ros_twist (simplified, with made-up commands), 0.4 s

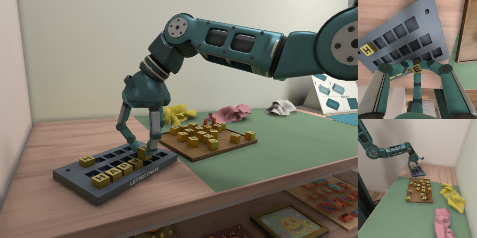R 466 124 58, 0 1 -100, -75 -67 0, 20, tips 0 -20 152, 14 8 152, -17 10 152. Camera 109 419 248, 64 -72 -26, -73 -68 6

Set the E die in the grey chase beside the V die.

twist: {linear: {x: 0.000, y: -0.001, z: -0.022}, angular: {x: 0.00, y: 0.00, z: -0.02}}
gripper: {position: 0.006}
thumb: {thumb_x: 0.000, thumb_y: 0.000, thumb_z: 0.000}
index: {index_x: 0.000, index_y: 0.003, index_z: 0.001}
middle: {middle_x: 0.003, middle_y: 0.000, middle_z: 0.000}
